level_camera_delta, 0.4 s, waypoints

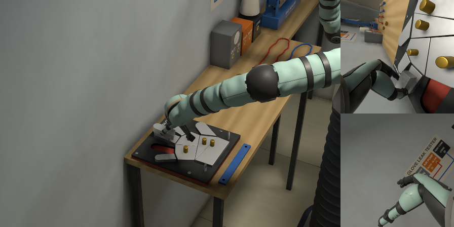R 293 614 1604, -90 -17 -41, -42 5 91, 81, tips 13 -10 103, 18 89 104, 3 89 105. L -32 1043 1302, -53 83 19, -41 -5 -91, 16, tips 13 -19 104, 13 -56 105, 5 -38 52. Base. Camera 1096, -1 60 80, 100 2 0

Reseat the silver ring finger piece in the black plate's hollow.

R501499499500500500500 L501512499500500500485t501487497i502513496m500500500 B500500500
